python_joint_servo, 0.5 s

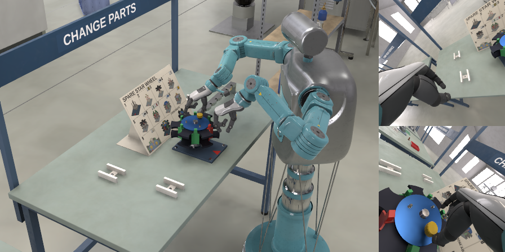R joints 84 43 -92 119 34 -65 72, 508 -114 169, 18 5 -98, 94 27 19, 46, tips 3 4 123, 15 86 126, 6 43 74. L joints 114 76 -81 132 81 -87 56, 402 299 347, 0 0 -100, -100 0 0, 6, tips 15 -32 124, 16 -62 125, 6 -44 74. Torso joints 373. Base. Camera 540 1842 1348, 0 -84 -54, -100 0 1
right.servo_j([1.463, 0.759, -1.603, 2.073, 0.585, -1.137, 1.256])
right.gripper.move(0.046)
right.move_thumb(0.003, 0.004, 0.123)
right.move_index(0.015, 0.086, 0.126)
right.move_middle(0.006, 0.043, 0.074)
left.servo_j([1.982, 1.330, -1.409, 2.299, 1.421, -1.517, 0.970])
left.gripper.move(0.006)
left.move_thumb(0.015, -0.032, 0.124)
left.move_index(0.016, -0.062, 0.125)
left.move_middle(0.006, -0.044, 0.074)
torso.move(0.373)
base.move(0.000, 0.000, 0.000)

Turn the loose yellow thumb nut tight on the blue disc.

right.servo_j([1.497, 0.720, -1.631, 1.974, 0.665, -0.985, 1.132])
right.gripper.move(0.048)
right.move_thumb(0.020, 0.003, 0.125)
left.servo_j([1.983, 1.326, -1.409, 2.294, 1.422, -1.518, 0.970])
left.move_middle(0.006, -0.044, 0.073)
base.move(0.000, 0.000, 0.001)
